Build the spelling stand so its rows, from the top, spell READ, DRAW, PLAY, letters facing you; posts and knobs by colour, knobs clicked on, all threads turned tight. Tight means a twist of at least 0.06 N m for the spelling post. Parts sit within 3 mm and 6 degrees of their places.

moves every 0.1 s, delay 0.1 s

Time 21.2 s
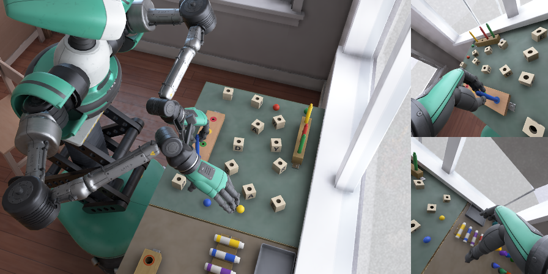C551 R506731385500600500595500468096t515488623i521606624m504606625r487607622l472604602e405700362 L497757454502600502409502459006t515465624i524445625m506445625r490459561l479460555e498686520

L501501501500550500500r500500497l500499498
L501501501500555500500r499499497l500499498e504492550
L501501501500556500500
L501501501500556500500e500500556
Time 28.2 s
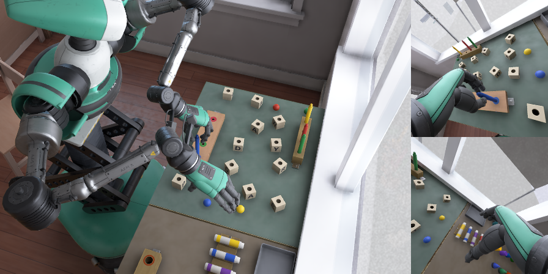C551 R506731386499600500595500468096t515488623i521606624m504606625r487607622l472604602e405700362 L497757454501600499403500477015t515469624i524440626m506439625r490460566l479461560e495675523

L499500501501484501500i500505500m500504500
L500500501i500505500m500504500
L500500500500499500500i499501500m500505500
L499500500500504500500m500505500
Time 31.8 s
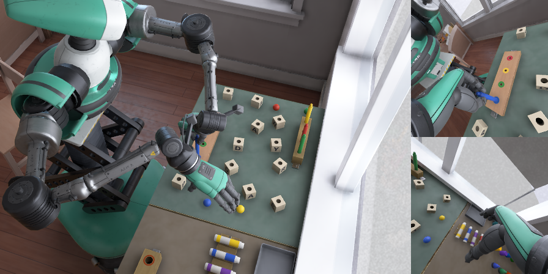C551 R506731385499600500595501468096t515488623i521606624m504606625r487607622l472604602e405700362 L497757454500600500551500414009t515468624i524446626m506444625r489457556l478458551e498698511

Lt500506500i500484500m500490500r500501502l500500503
Lt500503500i500489499m500493500r500502506l500501503
Lt500499500i500495499r500501504l501502506
Lt500498500i500501499r501503504l501501503
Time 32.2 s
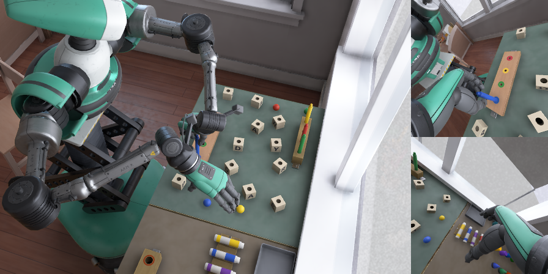C551 R506731385500600500595500468096t515488623i521606624m504606625r487607622l472604602e405700362 L497757454500600500551500414025t515473624i523433626m506435625r490459560l478459554e497698511

Lr501502503l500500503
L500500500500497500500r500501503l500500502
L500500500500487500500i500501500
L500500500500474500500r500499503l501501502
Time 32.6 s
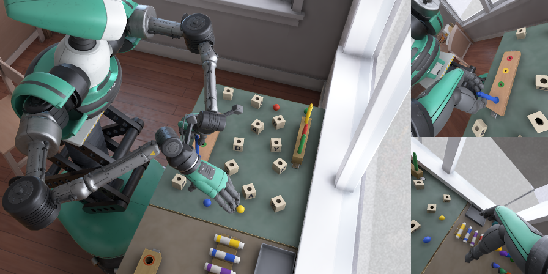C551 R506731385500600500595500468096t515488623i521606624m504606625r487607622l472604602e405700362 L497757454500600500554500416023t515472624i523434625m506435625r490461564l478460558e498699511

L500499500499460500500r500499501e508504519
L500499500499450500500r500499501
L500500500500446500500e510501537
L499500500500445500500
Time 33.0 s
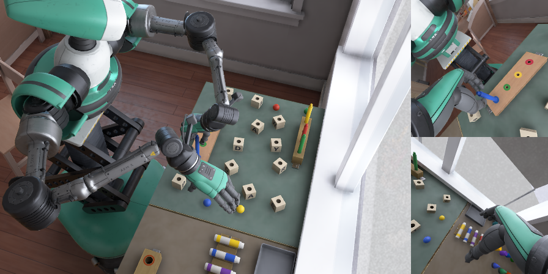C551 R506731385499600500595501468096t515488623i521606624m504606625r487607622l472604602e405700362 L497757454501600500591499458022t515472624i523435625m506435625r490460565l479461560e501701521

L499499500500444500500e507497548
L500499500499444500500
L500499500499444500500e501493551
L500500500499444500500
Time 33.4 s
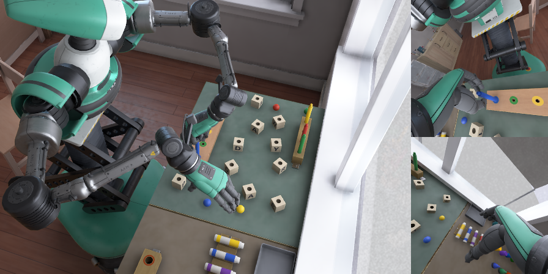C551 R506731385500600500595500468096t515488623i521606624m504606625r487607622l472604602e405700362 L497757454501600501594499534022t515472624i523435625m506435625r490460566l479461560e503699540

L500500500499444500500e493482546
L500499500499445500500
L499498500499450500500e488466527
Re501503500 L499499500499456499500
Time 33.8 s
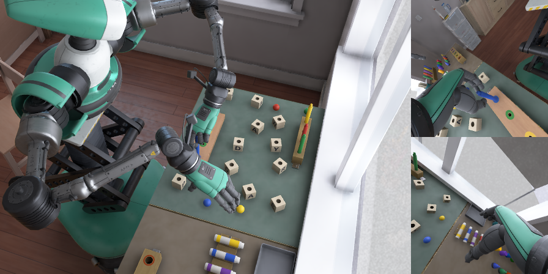C551 R506730386500600500595500468096t515488623i521606624m504606625r487607622l472604602e405700362 L497757454500600501552499585022t515472624i523435625m506435625r490460566l479461560e501693553

L500499500499461499500e485453500
L500500500499466500500e483450490
L500499500499469500500e483456485
L499499501500470500500e490476489
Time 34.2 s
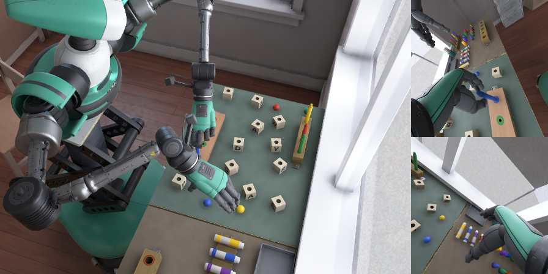C551 R506731385499600500595500468096t515488623i521606624m504606625r487607622l472604602e405701362 L497757453500600499494501600022t515472624i523435625m506435625r490460566l479461560e494671553

L498501501501466501500e502503496
L500499499500460500500e512522498
L502499499499454500500
L502498499499449499500
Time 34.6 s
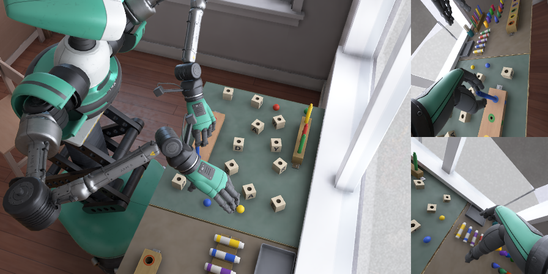C551 R506731386499600500595500468096t515488623i521606624m504606625r487607622l472604602e405701362 L496757454500600500447500585022t515472624i523435625m506435625r490460566l479461560e496675551

L500500500500445499500e503497455
L500499500501444499500e499495447
L500500500501444500500t500496500i500503500m500503500
L500500501500444500500t500495500i500504500m500505500e495503448
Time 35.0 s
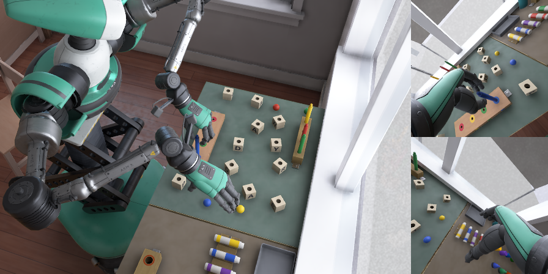C551 R506731385499600500595500468096t515488623i521606624m504606625r487607622l472604602e405701362 L497757454500600499403501526022t515472624i523435625m506435625r490460566l479461560e497674533

L499500501500446500500i500504500
L499500501501455500500t501500500i500504500m500505500
L499500500501467501500t501500500i500504500m500505500e496507475
L500500500501482501500i500504500m500505500
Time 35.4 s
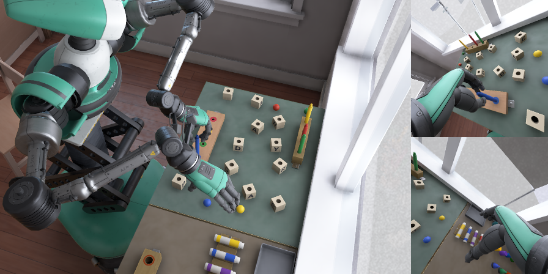C551 R506730385500600500595500468096t515488623i521606624m504606625r487607622l472604602e405701362 L497757454501600499406500465014t514469625i523439625m506440625r490460566l479461560e495677520

Li500504500m500505500
L499500501i500505500m500505500
L499500501500504500500i500505500m499500500
L499500500500515500500i500505500m500499500
